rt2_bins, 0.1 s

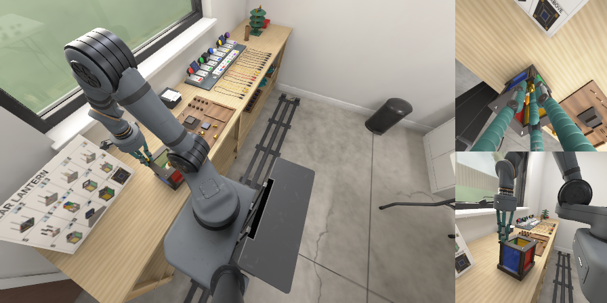R 461 -65 173, -1 1 -100, 100 -4 -1, 20. Base. Camera -30 107 838, 23 -48 -85, -90 -43 0

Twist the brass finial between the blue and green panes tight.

0 128 128 128 128 128 86 254 128 128 128
